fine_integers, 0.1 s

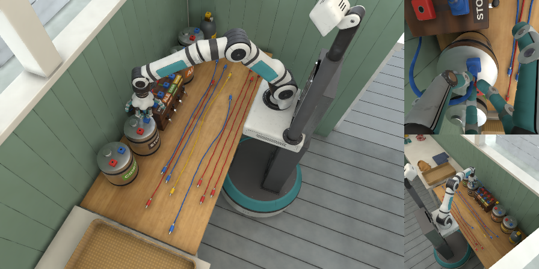R 632 323 256, 9 5 -99, -50 87 0, 13, tips 0 -11 147, 91 -30 143, 10 13 148, -10 13 148, -81 -27 148. Base. Camera 65 958 1395, 20 -47 -86, -92 -38 0
63247,32257,25595,-7890,29386,371,1338,0,-1127,14736,9135,-2992,14300,976,1335,14775,-975,1301,14760,-8117,-2666,14764,0,0,0

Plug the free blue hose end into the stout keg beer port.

63232,32275,25581,-7915,29366,390,0,0,-527,14436,6935,-2292,15000,648,847,14717,-619,772,14690,-5817,-1866,15264,1,-15,1
